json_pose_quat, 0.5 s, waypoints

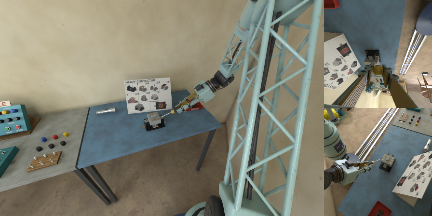R 651 -172 197, 22 70 -68, -96 27 -3, 31. Base. Head -20 38. Camera 61 180 725, 74 -27 -61, -34 -94 0
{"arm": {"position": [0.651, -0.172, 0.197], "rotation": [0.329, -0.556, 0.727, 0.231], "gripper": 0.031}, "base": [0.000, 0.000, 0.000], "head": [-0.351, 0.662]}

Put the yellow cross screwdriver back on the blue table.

{"arm": {"position": [0.613, -0.266, 0.112], "rotation": [0.467, -0.486, 0.654, 0.344], "gripper": 0.000}}
